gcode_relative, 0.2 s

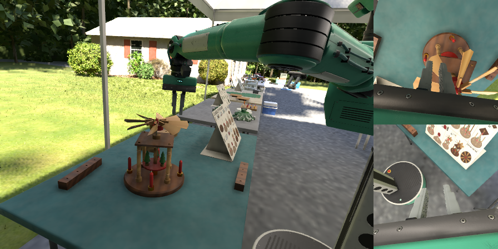R 362 -485 427, 20 59 -78, 95 -32 1, 28. L 554 484 348, 1 1 -100, 80 60 1, 13. Base. Camera 135 1022 515, 55 -78 -30, -80 -59 8

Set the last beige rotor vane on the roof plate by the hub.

T2 G91 G1 X-43.1 Y5.1 Z1.4
